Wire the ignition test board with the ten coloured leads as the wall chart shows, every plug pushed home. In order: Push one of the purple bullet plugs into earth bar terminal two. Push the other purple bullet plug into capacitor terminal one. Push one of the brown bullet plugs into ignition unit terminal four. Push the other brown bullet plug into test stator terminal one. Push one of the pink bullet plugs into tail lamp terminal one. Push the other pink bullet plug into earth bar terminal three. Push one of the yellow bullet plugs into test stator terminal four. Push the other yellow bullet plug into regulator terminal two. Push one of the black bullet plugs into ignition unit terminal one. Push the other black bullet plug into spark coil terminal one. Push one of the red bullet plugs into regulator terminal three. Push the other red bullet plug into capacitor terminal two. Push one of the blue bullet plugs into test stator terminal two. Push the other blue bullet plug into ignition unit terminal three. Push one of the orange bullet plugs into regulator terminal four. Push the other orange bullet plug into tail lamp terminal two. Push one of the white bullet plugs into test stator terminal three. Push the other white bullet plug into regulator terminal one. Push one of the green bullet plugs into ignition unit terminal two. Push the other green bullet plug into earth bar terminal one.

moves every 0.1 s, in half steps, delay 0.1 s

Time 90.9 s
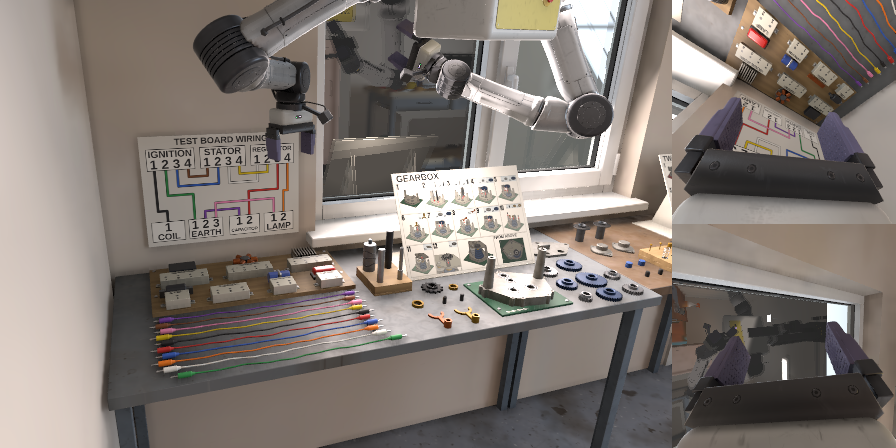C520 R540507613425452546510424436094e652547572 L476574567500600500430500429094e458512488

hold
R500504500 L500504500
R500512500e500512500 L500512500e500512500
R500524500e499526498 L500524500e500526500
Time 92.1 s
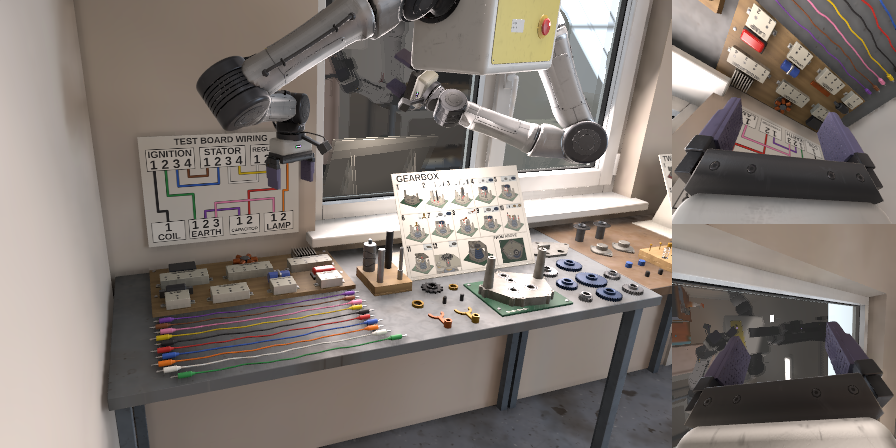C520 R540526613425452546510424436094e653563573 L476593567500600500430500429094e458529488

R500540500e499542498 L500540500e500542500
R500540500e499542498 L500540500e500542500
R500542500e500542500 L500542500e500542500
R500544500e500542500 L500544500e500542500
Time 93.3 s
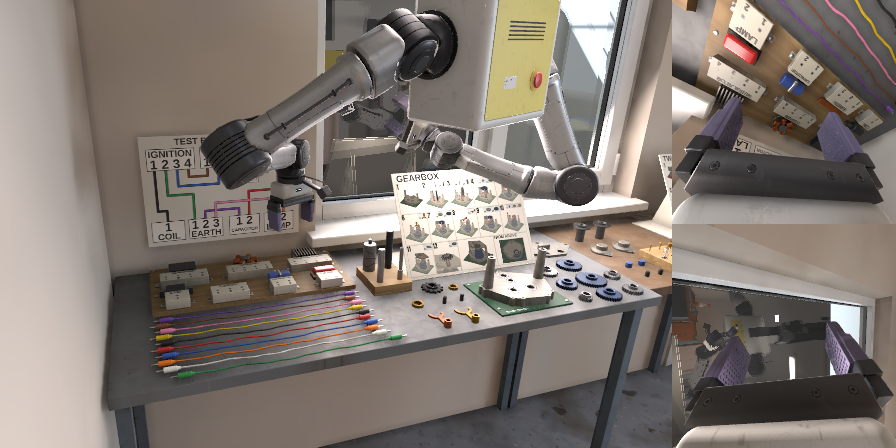C520 R540552613425452546510424436094e653589573 L476619567500600500430500429094e458556488

R500512500e497518495 Le497516499
hold
hold
L500502500
hold
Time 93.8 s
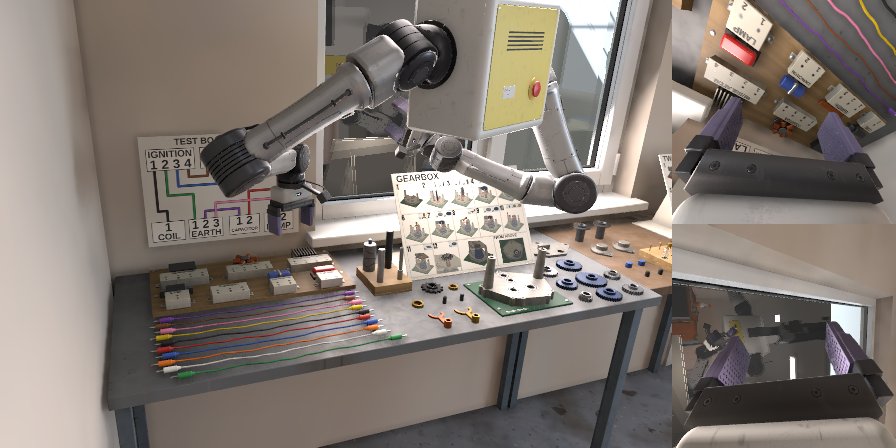C520 R540554613425452546510424436094e652594572 L476621567500600500430500429094e458559488

L499502498
L491502491496510497500
L482504482492520493500
L471504472489532490500
L465506464486540489500
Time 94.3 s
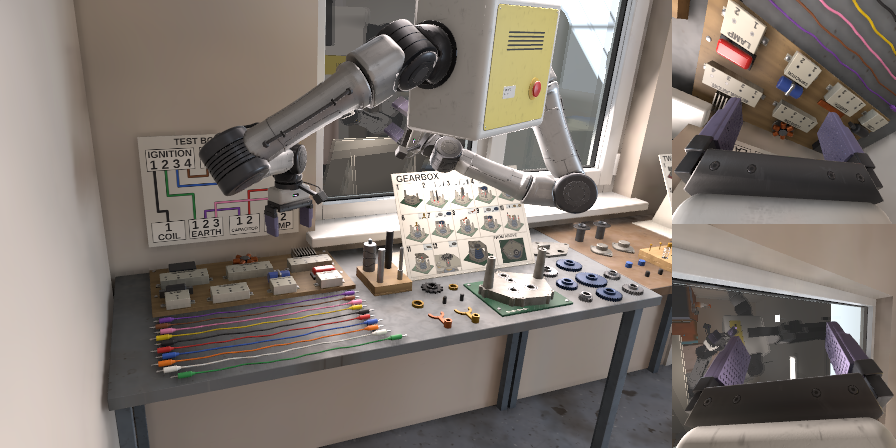C520 R540554613425452546510424436094e652594572 L475622565502600498425500434094e457558488

L459506460481544489500
L458506458480546490500
L455506457479548492500
L454506455480548494500
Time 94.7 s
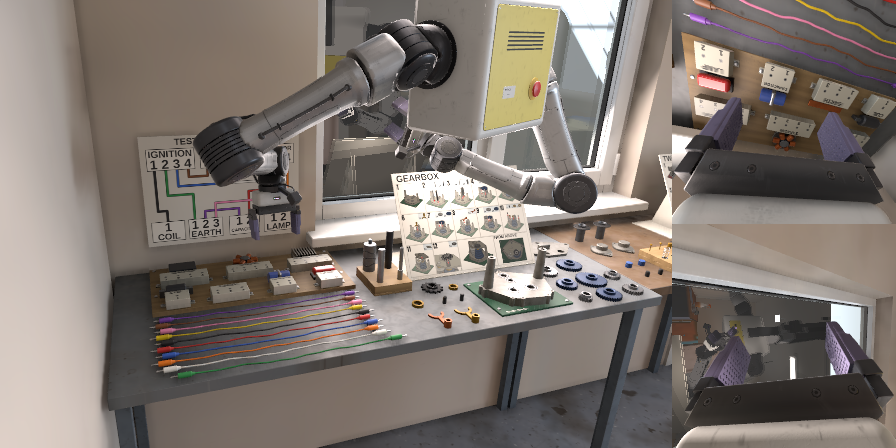C520 R540554613425452546510424436094e652594572 L466623557507598484408500460094e455553486

L455506457478548495500
L452506456477548498500
L451506457476548500500
L452506456477548502500
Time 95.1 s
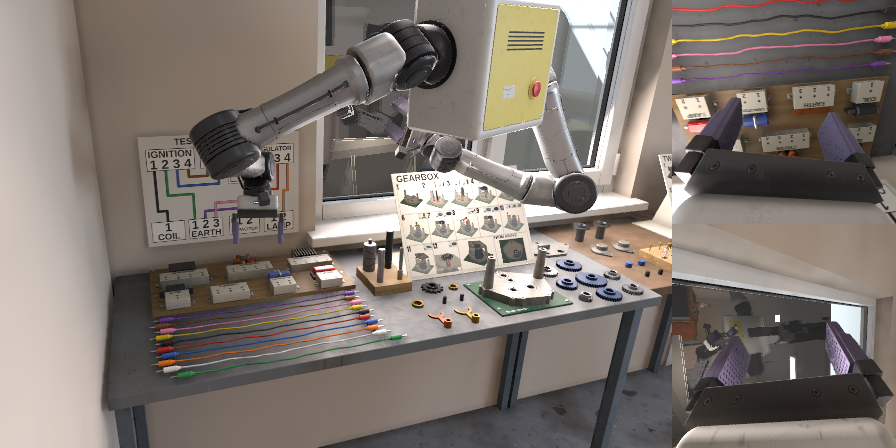C520 R540554613425452546510424436094e652594572 L457624547502594466400500495094e454551487

L453506458478548504500
L452508461478548506460
L453514462479548508460
L454520464479548508460
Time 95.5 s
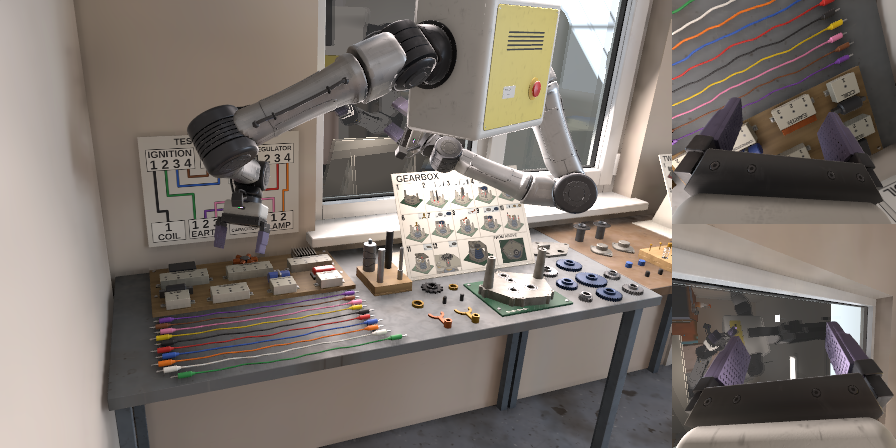C520 R540554613425452546510424436094e652594572 L446626538485587454405500530094e453549487

L455526466479548512500
L457528470480548514460e499500503
L459530471483548515460
L458530472485548516460
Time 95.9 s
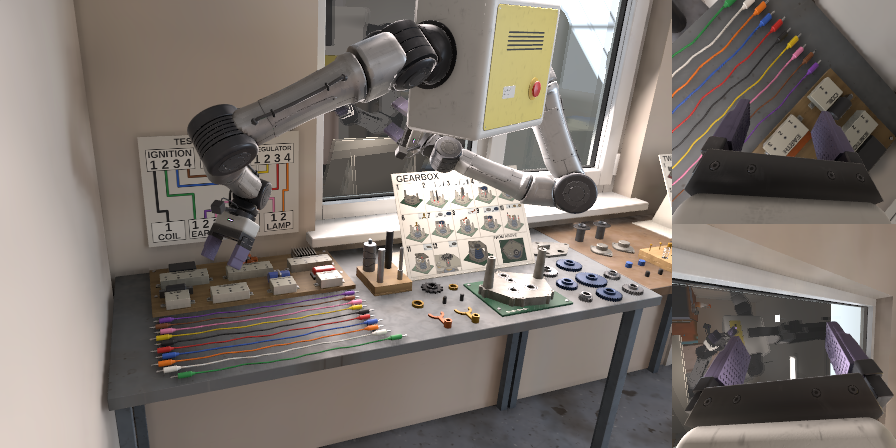C520 R540554613425452546510424436094e652594572 L437631531462578450421500561072e453549486

L459532471486548518460
L460534472487548519464
L465542477489546519500
L466550481491544518500
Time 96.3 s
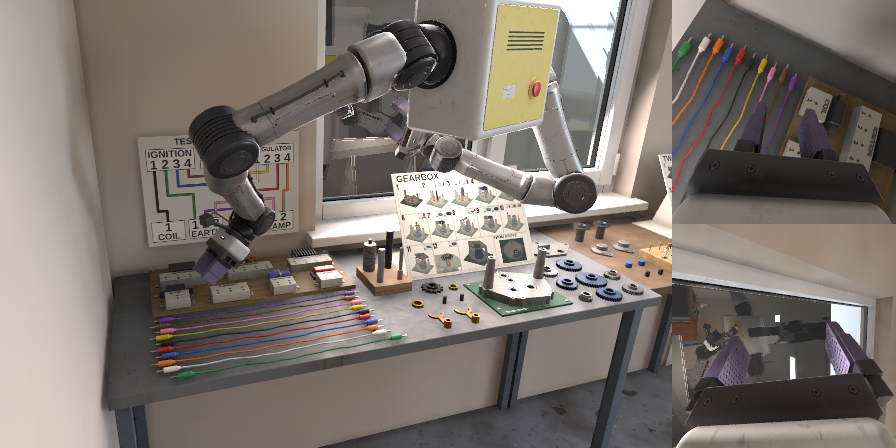C520 R540554613425452546510424436094e652594572 L428637525436566460447500585036e454550485

L473554486494540516500
L481552489496532515500
L490534494500520509500
L497514499
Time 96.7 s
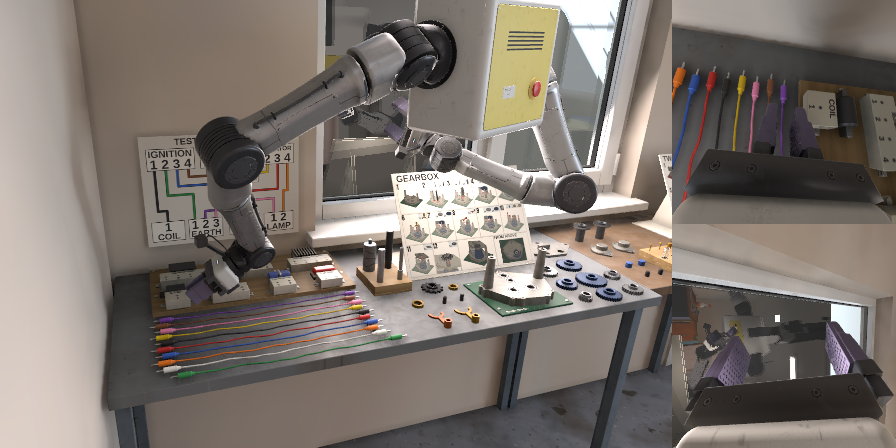C520 R540554613425452546510424436094e652594572 L422648521420556477473501596018e456555486

hold
hold
L484506494500502500500
L465510492500506500500
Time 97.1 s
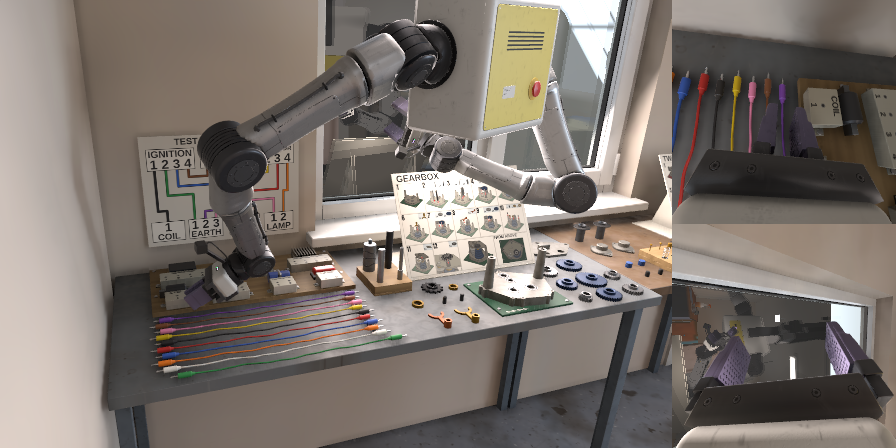C520 R540554613425452546510424436094e652594572 L421650521419555481477500597018e457556486

L453512489500510500500
L448512489500510500500
L453514489500508500500e496500511
L463516491500508500500
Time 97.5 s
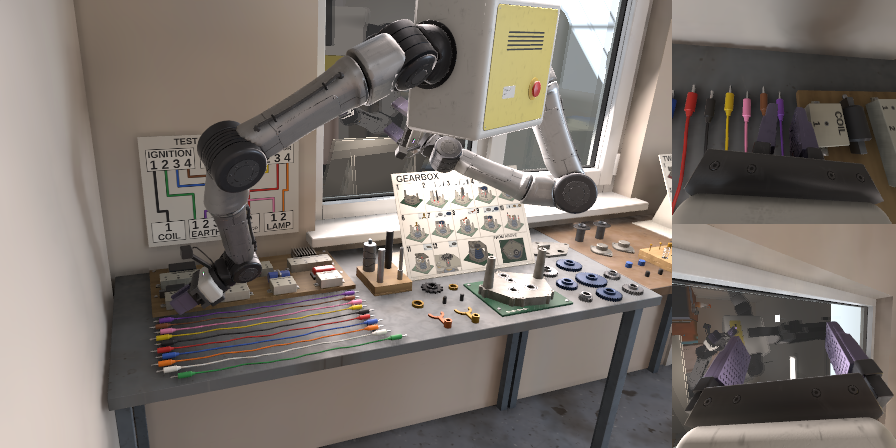C520 R540554613425452546510424436094e652594572 L412652519417554485483500598018e457556486

L478516495
L492516497500502500500
hold
L500504500
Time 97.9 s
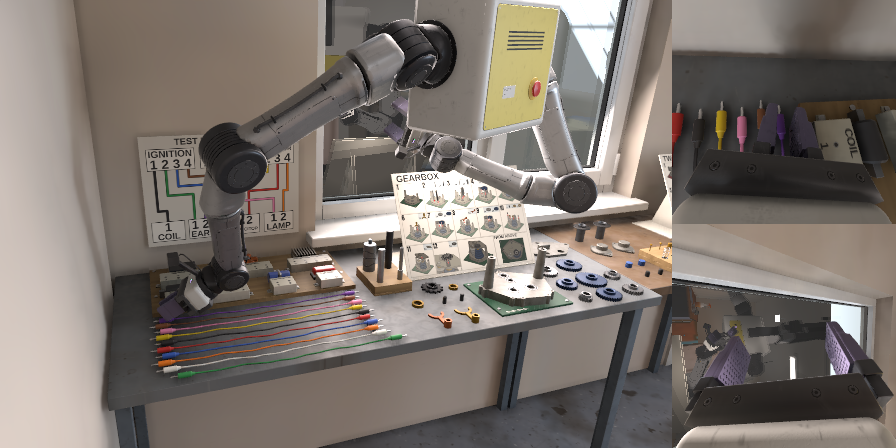C520 R540554613425452546510424436094e652594572 L407656518417554488486500599018e457558488

hold
hold
hold
L500502500
L500506500
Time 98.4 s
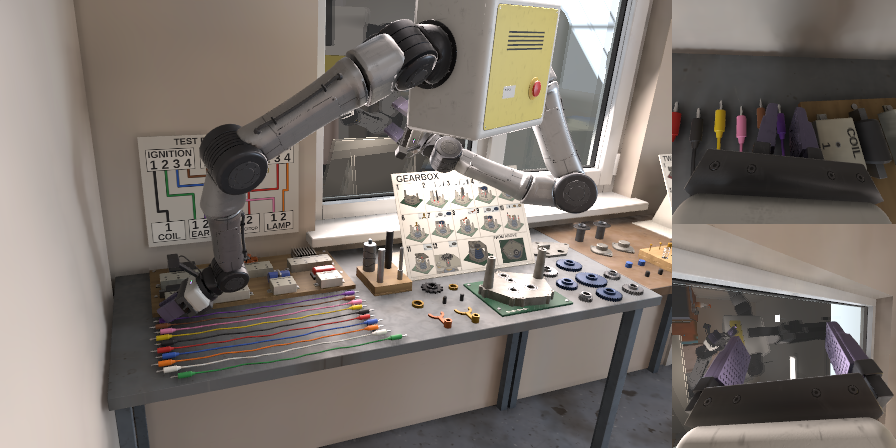C520 R540554613425452546510424436094e652594572 L407656518417554488486500599018e457558489

L500508500
L500510500
L500508500
L500508500
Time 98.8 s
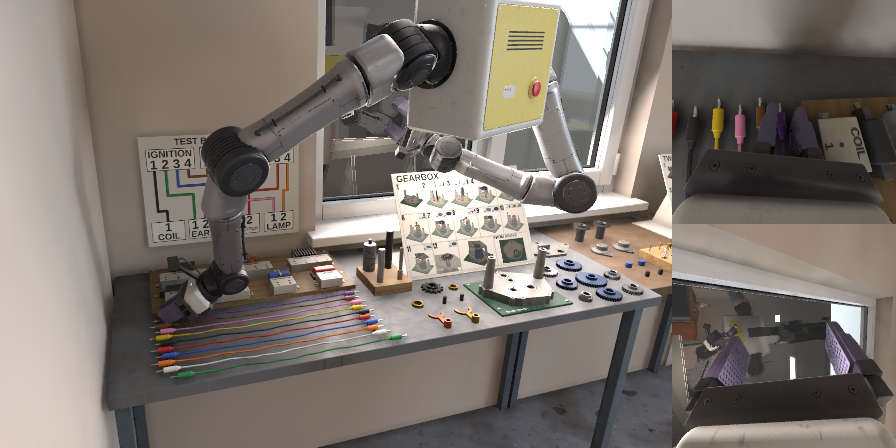C520 R540554613425452546510424436094e652594572 L407658518417554488486500599018e457559489

L500510500
L500500500
hold
hold
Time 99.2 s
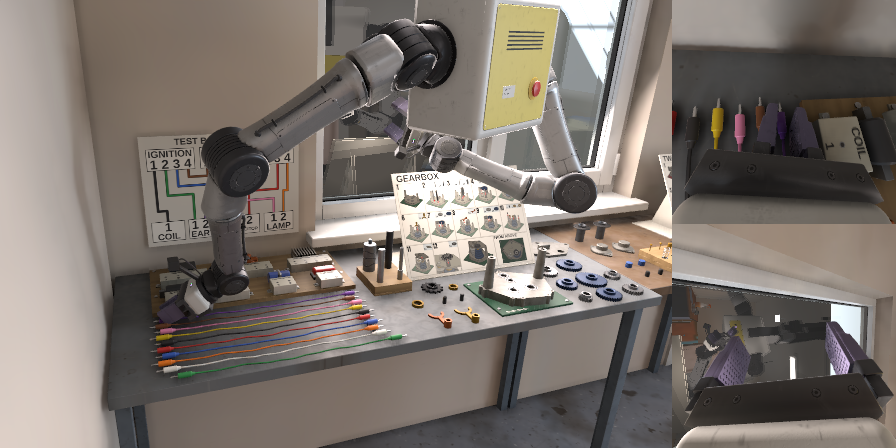C520 R540554613425452546510424436094e652594572 L407658518417554489486500599018e457559490

hold
hold
hold
L500502500
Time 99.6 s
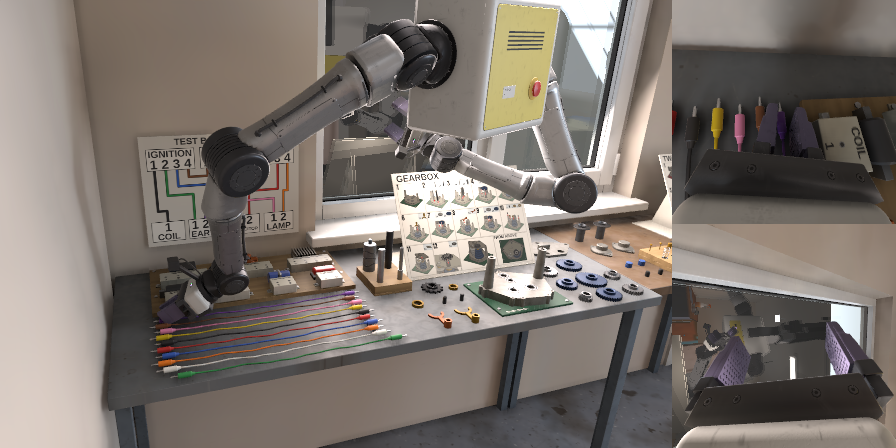C520 R540554613425452546510424436094e652594572 L407658518417554489486500599019e457559489

L500502500500500500482
hold
hold
hold
